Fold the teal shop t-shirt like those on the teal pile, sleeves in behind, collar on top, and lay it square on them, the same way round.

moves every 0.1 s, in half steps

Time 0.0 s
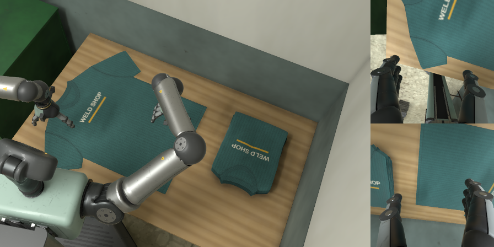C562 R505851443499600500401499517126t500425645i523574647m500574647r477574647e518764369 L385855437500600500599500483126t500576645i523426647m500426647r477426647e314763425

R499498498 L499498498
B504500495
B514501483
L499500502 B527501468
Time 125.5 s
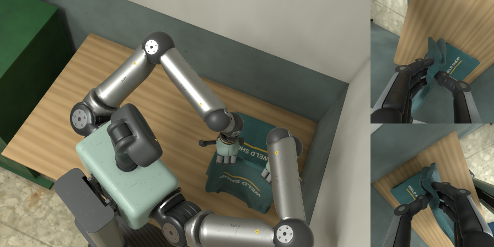C562 R596816369507600497426503433005t500492643i523507645m500515647r477511646e577734298 L554816387506600497499503600003t500508642i523494645m500487647r477491646e492731438

R498508501e501508504 L496508501e501510496
R498524499e499524504 L496524501e501526496
R496538499e501540502 L496538501e502540499
R496544499e503544503 L498546501e504546499
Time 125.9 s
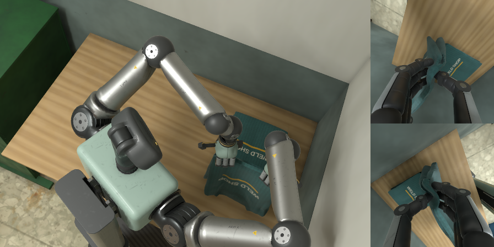C562 R596823369507600497426503433005t500492643i523507645m500515647r477511646e577739298 L554823387506600497499503600003t500508642i523494645m500487647r477491646e492736438

R498544499e503544503 L496546501e504544499
R498536501e501540502 L496536499e501540498
R496520501e497530503 L496520499e497530497
hold
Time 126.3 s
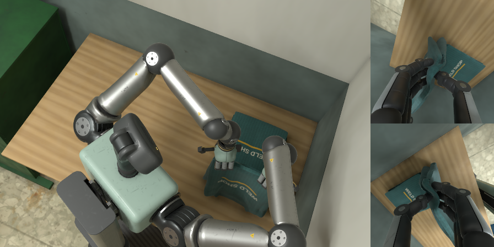C562 R596830369507600497426503433005t500492643i523507645m500515647r477511646e577748298 L554830387506600497499503600003t500508642i523494645m500487647r477491646e492745438

hold
hold
hold
hold
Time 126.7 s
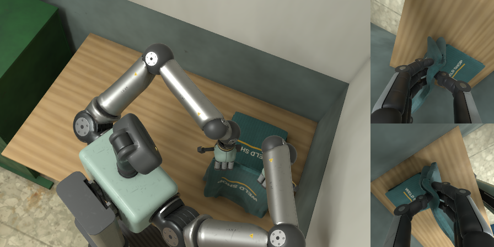C562 R596829369507600497426503433005t500492643i523507645m500515647r477511646e577748299 L554830387506600497499503600003t500508642i523494645m500487647r477491646e492745438

hold
hold
R496498499
hold
L496498501
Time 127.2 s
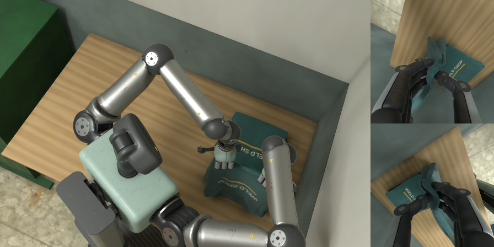C562 R596829369507600497426503433005t500492643i523507645m500515647r477511646e577748298 L554830387506600497499503600003t500508642i523494645m500487647r477491646e492745438

hold
hold
hold
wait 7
R500496506500492500500 L498496506502506501500
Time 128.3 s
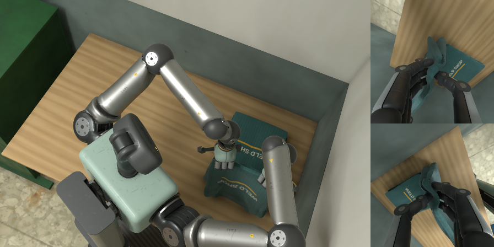C562 R596829369507600497426503433005t500492643i523507645m500515647r477511646e577748298 L554830387506600497499503600003t500508642i523494645m500487647r477491646e492745438

R502494513500486500500 L500494513502514501500
R505492518502482501500 L503494518502518501500
R504492520502482501500r500493498 L504494520504518501500
R506494521502484501500 L506494523504516499500
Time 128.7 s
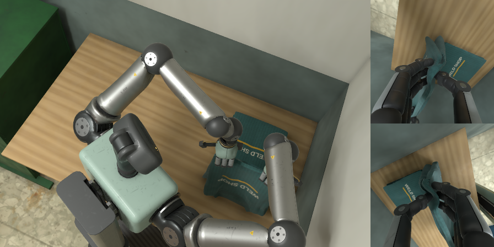C562 R598828372506600499435503424005t500492643i523507645m500515647r477511646e577747301 L555829391505600499511501599003t500508642i523494645m500487647r477492646e491743437

R508496523502488501500 L507496525502512499500
R510498528 L508498530502508499500
R511500533501496498500i500496499 L509500532502504499500
R511502533502496499500 L511502534502502499500
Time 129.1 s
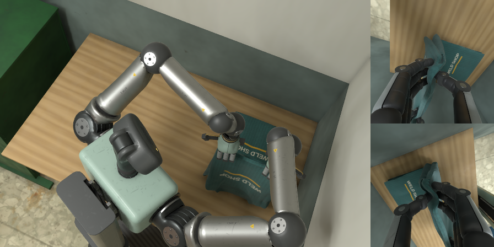C562 R600828379506600500440504420005t500492643i523508645m500515647r477510646e578746307 L558829397506600500518499598003t500508642i523494645m500487647r477492646e490743438

R513504533502496499500 L512504535502502499500
R514504536503498497500 L512504535502502499500
R514506536 L512506535502502499500
R512508535502500499500e504500535 L512508537502500499500
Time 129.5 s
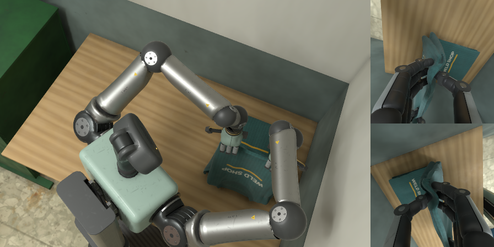C562 R603830385507600502442505419005t500492643i523507645m500515647r477510646e579747314 L561830404506600501520497598003t500508642i523494645m500487647r477492646e490744439

R512508535502498499500 L512510537502500499500
R514510536503500497500 L512510537503500497500
R512512535503500497500 L512512535503500497500
R511514533503500497500 L511514533
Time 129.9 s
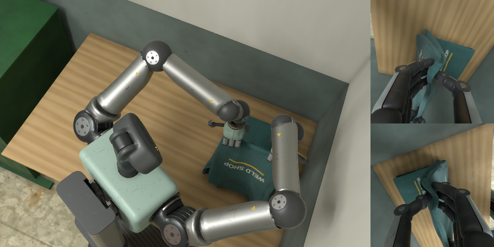C562 R607833394508600503442507419005t500492643i523507645m500514647r477510646e580747321 L565833413508600503520495598003t500508642i523494645m500487647r477492646e491745441

R514516531505500497500 L511518533502500499500
R512518531 L512520531503500497500
R510518528502500499500 L510520528503500497500e506508502
R508520528503500497500e518526524 L508518528503498497500
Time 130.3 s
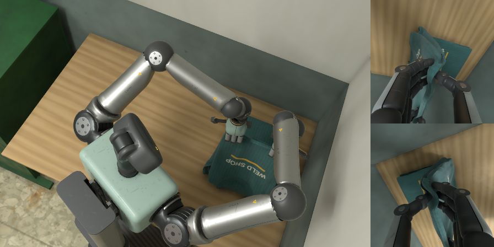C562 R610837400509599505442509419005t500492643i523507645m500514647r477510646e582750326 L568837419509600505520493598003t500508642i523494645m500487647r477492646e492748442

R507520525e518528522 L505518526
R508520521503500497500 L506520523502500499500
R506518521 L506520521503500497500
R505516518 L504518520
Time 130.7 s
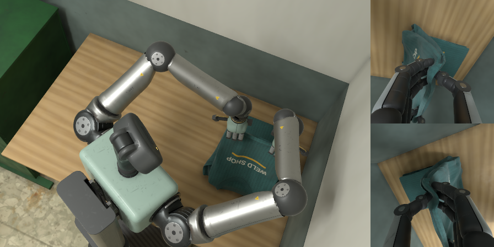C562 R612842406510599507442512419005t500492643i523507645m500514647r477510646e585754330 L570842424510599507519491598003t500508642i523494645m500487647r477492646e493750444

R504516516502500499500 L501516517
R502514513 L502512515501500498500
R503510511501500496500e509516513 L501510511502500499500
L498506506
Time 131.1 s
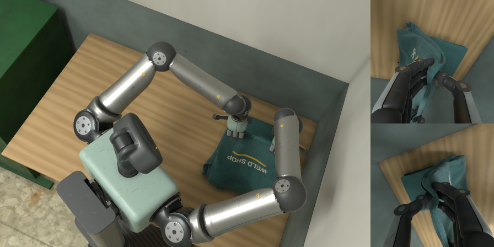C562 R614845410511599508443513419005t500492643i523507645m500514647r477510646e586757333 L572846428511599508519490598003t500508642i523494645m500487647r477492646e494752445

hold
hold
hold
R498498499
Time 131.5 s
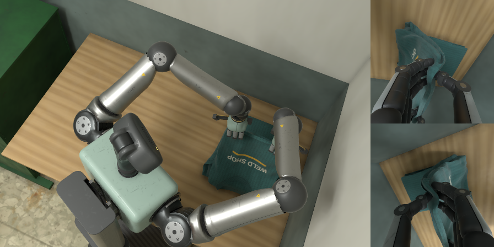C562 R614846410512599508443514419005t500492643i523507645m500514647r477510646e586757333 L572846428511599509519489598003t500508642i523494645m500487647r477492646e494752445

L498498501
hold
hold
hold
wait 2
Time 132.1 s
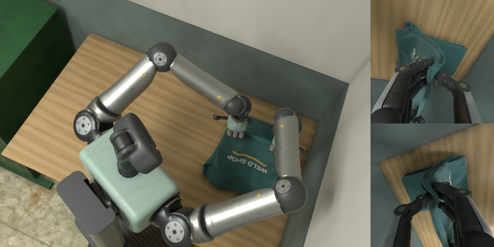C562 R614846410512599508443514419005t500492643i523507645m500514647r477510646e586757333 L572846429511599509519489598003t500508642i523494645m500487647r477492646e494752445

R495490496500498500500 L493490496
R492482491499498502500 L492482491498502499500
R489476486499498502500 L489476486498502501500
R490472484498498501500 L488474484499502502500
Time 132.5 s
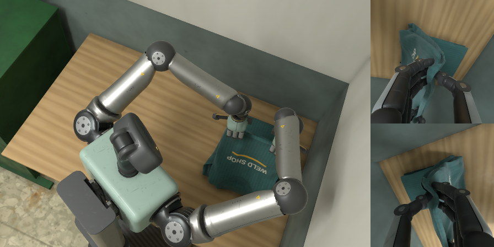C562 R613842408511599508444513418005t500492643i523507645m500514647r477510646e586756331 L571843426510599507520491598003t500508642i523494645m500487647r477492646e493750445

R489470480498498501500 L489470480499504502500
R488468478498498501500 L487468479499504504500
R486468477497496503500 L486468477499504504500
R485466475497496503500 L483466472497504503500
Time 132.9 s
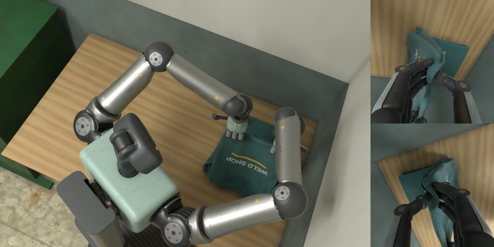C562 R611836403509599506446510417005t500492643i523507645m500514647r477509646e584753328 L569836421508599506523492597003t500508642i523494645m500487647r477492646e492747442

R484464470497496503500 L481466471497504503500
R483464468497496503500 L482466470499504504500
R481466467497496503500 L481466465497506503500
R481468465497496503500 L481470465
